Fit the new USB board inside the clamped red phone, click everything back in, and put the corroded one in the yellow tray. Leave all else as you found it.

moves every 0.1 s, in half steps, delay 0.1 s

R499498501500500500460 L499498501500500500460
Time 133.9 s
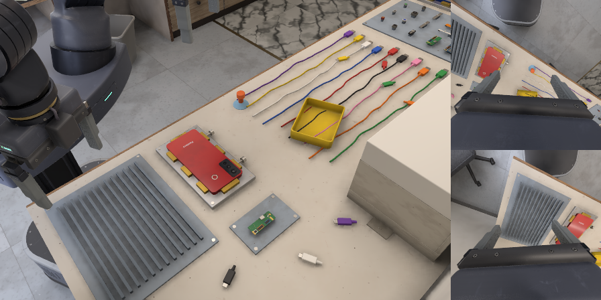C548 R435600339500600500539500592110e367504350 L484583416500600500539500592110e439505477

R499498501500500500460 L499500501500502500460
R499500501500498500460 L499502501500502500460
R499502501500494500460 L501506501500508500500
R500504503500490500460 L504510501500518500460
R502506504500484500460 L507520501500532500462
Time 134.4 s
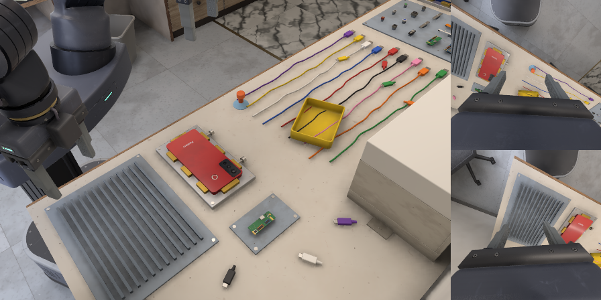C548 R435600339500600500537500593070e367504349 L484584416500600500543500590077e439505477

R500510506500476500460 L511528502500546500500
R502514507500468500460 L517538502499560499500
R502518507500460500460 L521548503499574499500
R505520507499454499460 L524558503500588500500
R506522508499448499462 L528566504500602500500
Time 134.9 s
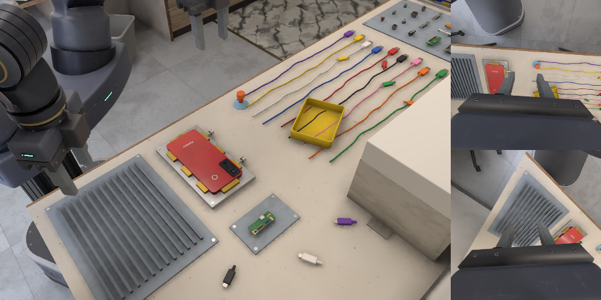C548 R437605341500600500504500600034e370505348 L489596416500600500588500547046e447509475

R506524511500444500500 L530568503500606500500
R505526513500442500500 L530568503499608499500
R505524510500448500500 L528564502499600499500
R503520508501452499500 L527560503499594499500
R505518507501458499500 L523550502500580500500
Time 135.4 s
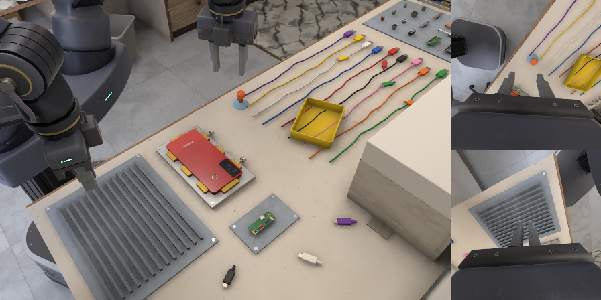C548 R438611343500600500460500592011e375506346 L497613416500600500593500464046e458515474

R503514506500466500500 L517538502500564500500
R502510504500474500500 L511530502499550499500
R499506504500482500500 L507520501499534499500
R499504504500490500500 L504512501500520500500
R499502501499496499500 L501506501501510499500
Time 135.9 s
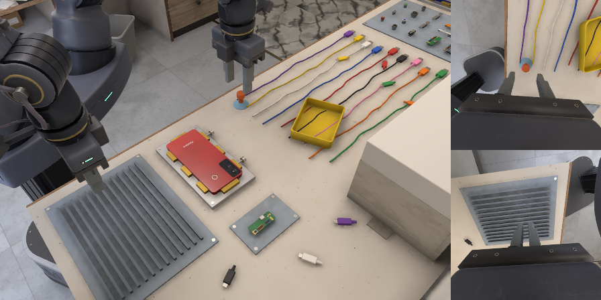C548 R439614344500600500438500578011e377507345 L501622417499600500566500425046e466522474

R500500500499498499500 L499504501
L499508501
R499498501 L499508501
hold
hold
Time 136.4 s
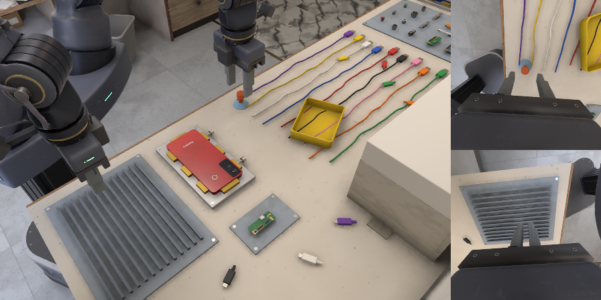C548 R439614344500600500437500577011e378507345 L501624417500600500564500423046e467523473

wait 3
R497498500
hold
hold
R499498501 L499500501500502500484
L500512506
L502526510
L500538508
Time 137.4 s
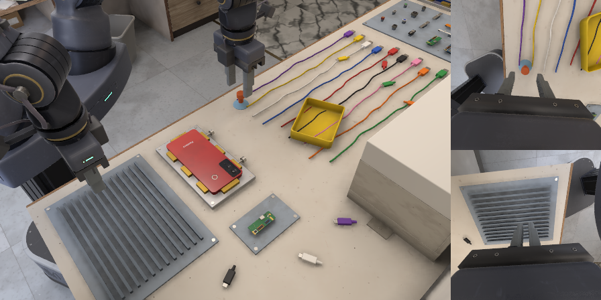C548 R439614344500600500437500577011e377507345 L501626417500600500563500422046e468524473

L499544504
L499536501
L499526501
L499512501
hold
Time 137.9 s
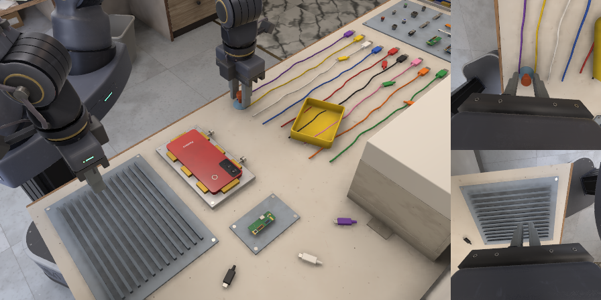C548 R439614344500600500437500577011e377507345 L502635418500600500563500422030e471528472

hold
L497498500500500500470
hold
L500500500
hold
hold
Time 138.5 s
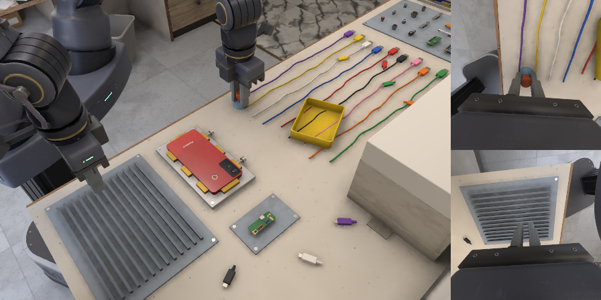C548 R439614344500600500437500577011e377507345 L502635418500600500563501422018e471528471

L499500501
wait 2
L499488501
L497474500
L494452492
L489440476
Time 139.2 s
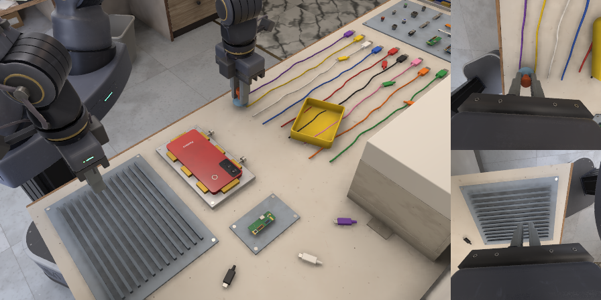C548 R439614344500600500437500577011e377507345 L501632418500600500563501422018e470527472

L477454449
L466478422
L458494407
L453498400
L453498400497500500500
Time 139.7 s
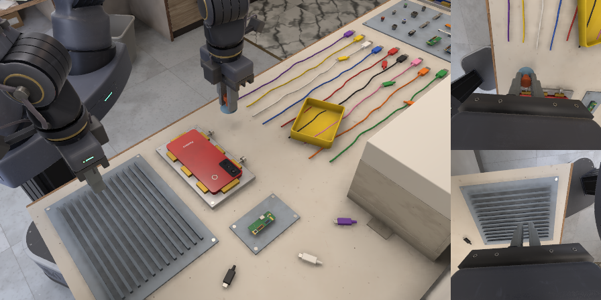C548 R439614344500600500437500577011e377507345 L493624400500600501563501422018e467525464

L455498399
L456500406
L460502414
L473508440
L484514467
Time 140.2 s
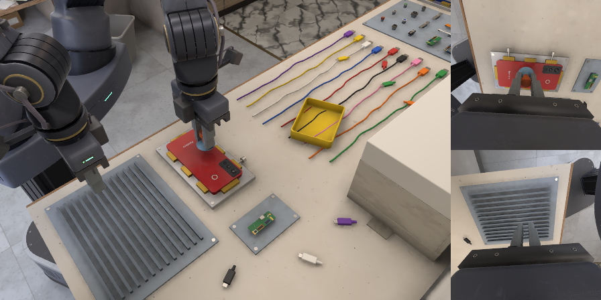C548 R439614344500600500437500577011e377507345 L482625374500600500563500422018e466530442

L494514489
L497508500
hold
L499500501
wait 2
L500504503
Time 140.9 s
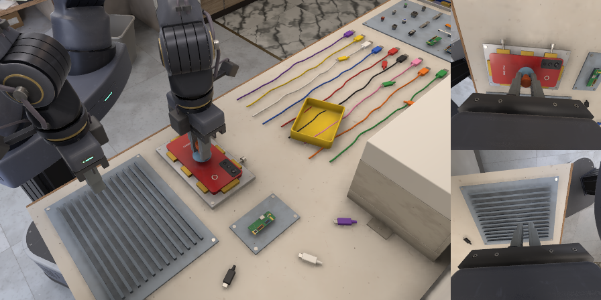C548 R439614344500600500437500577011e377507345 L481627372500600500563500422018e466532440

L499512504500498500500
L499514504
L500512503
L500508503
hold
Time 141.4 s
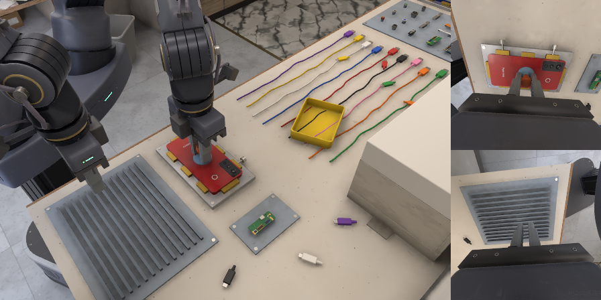C548 R439614344500600500437500577011e377507345 L481630372500600500564500423018e466533439

L499498501
L499490501
L499480501
L499470501
R497498503500500500500 L499462501
L499476501
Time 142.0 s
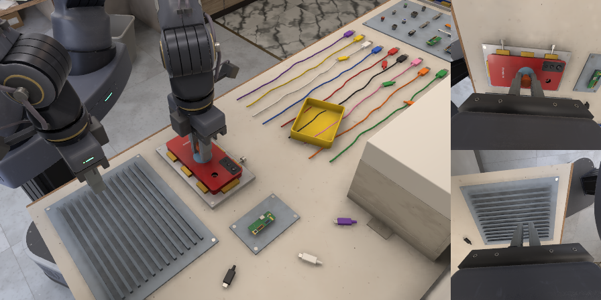C548 R439614344500600500437500577011e377507345 L481627372500600500564500423018e466532440

L500486503
hold
hold
L499500501
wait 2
R506500508 L507484510
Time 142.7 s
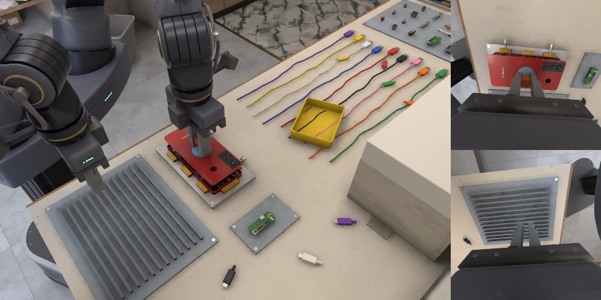C548 R439614344500600500437500577011e377507345 L481624372500600500564500423018e465530441

R518504516 L516474521e507494522
R540512534 L537478545e513494539
R560520550 L558490567e516496550
R576526562 L570496581e518498557
R584528569 L574498585e518500557
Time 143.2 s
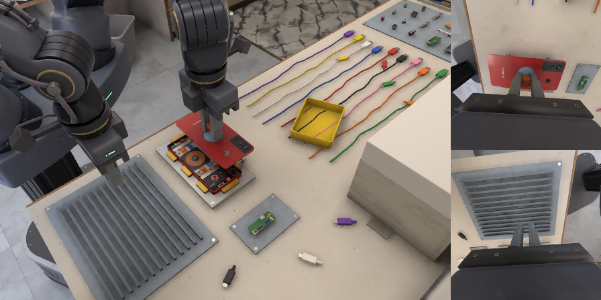C548 R447617350500600500437500577011e387509344 L489620380500600500564500423018e467529449

R585528570 L574498585501500499500e518502554
R585528570 L576498586
R579526565 L576498586
R568522557 L576498586
R547516540 L576498586
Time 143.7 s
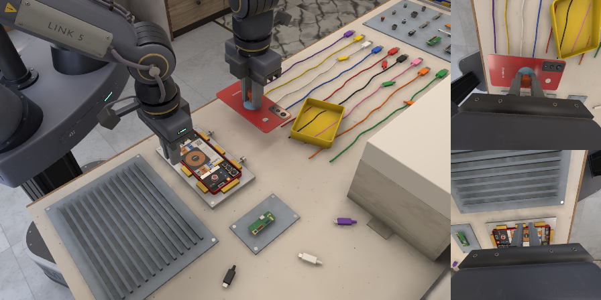C548 R472625369500600500437500577011e415519351 L512620405500600500564500423018e472530466

R525508523 L574498585
R509504508 L570498581
R501502501 L561498570
L542500549
L524498530
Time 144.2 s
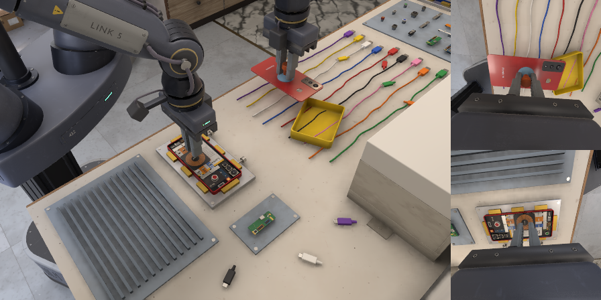C548 R477628374500600500437500577011e418521353 L530620426500600500564500423018e476534475

L509498511
hold
hold
L497498500
R497500500
hold
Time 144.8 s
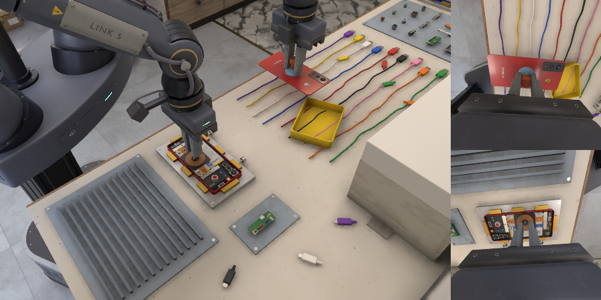C548 R477628374500600500437500577011e418521353 L533620428500600500564500423018e476534475

hold
R499508499
R498520496
R497522497
R499516499500500500489
R499508501
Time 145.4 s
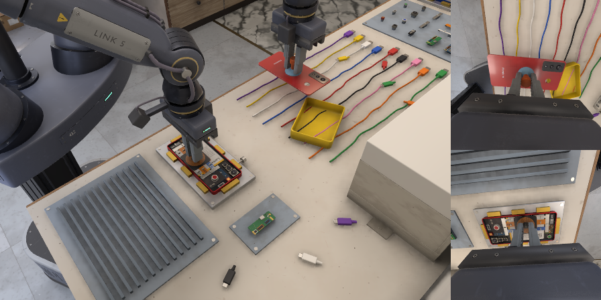C548 R477632373500600500437500577011e420523353 L533620428500600500564500423018e476534475

hold
R497500500
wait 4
R497494500
R497486500
R497478500
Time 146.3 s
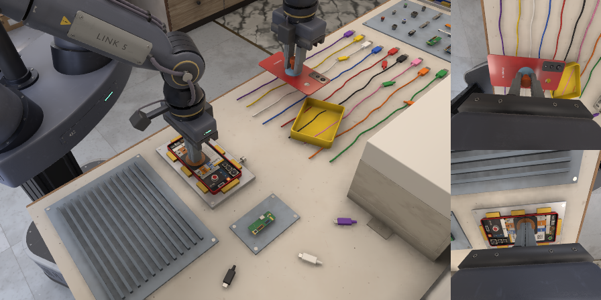C548 R477632373500600500437500577000e420523353 L533620428500600500564500423018e476534476

R497470500
R499476499500502500500
R500486494500506500500
R496492483500518500500
R493496472500530500500
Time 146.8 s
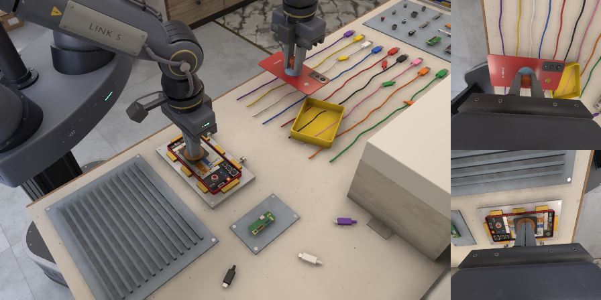C548 R477627372500600500439500580000e417520352 L533620428500600500564500423018e476534475

R490498458500548500500
R486498444500566500500
R484498428500582500500
R482498419500594500500
R482500413500598500500
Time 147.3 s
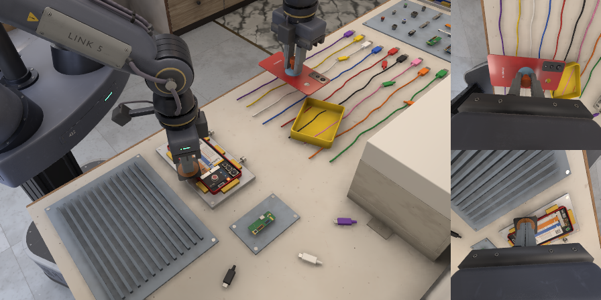C548 R474627358500600500493500600000e413518351 L533620428500600500564500423018e476534475

R481498414500596500500
R483498424500588500500
R487498434499576499500
R491502451499556499500
R492506468500538500500
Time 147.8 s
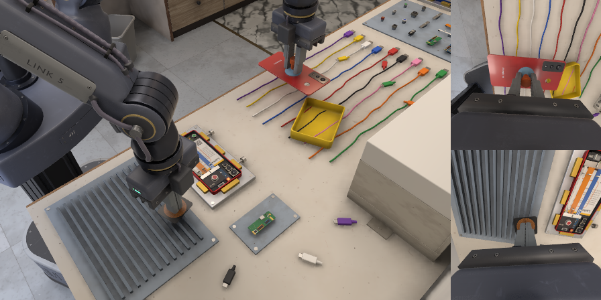C548 R470627339500600500563500578000e411517349 L533620428500600500564500423018e476534475

R494520483500522500500
R497530492500510500500
R497528497
R499518499500500500511
R497508500
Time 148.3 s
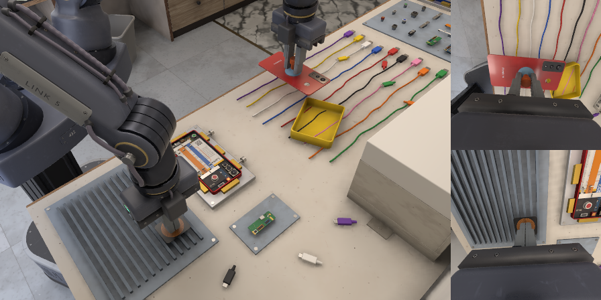C548 R469633334500600500577500564000e414520348 L533620428500600500564500423018e476534475

R499502501
hold
hold
hold
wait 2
R497492500
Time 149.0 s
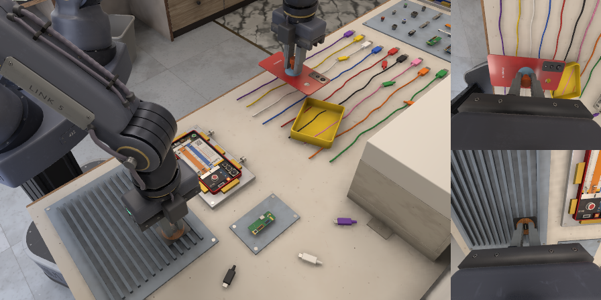C548 R469634334500600500577500564011e414520348 L533620428500600500564500423018e476534475

R499482501500500500503
R502474507
R506472517
R519480542
R531490567500500500496
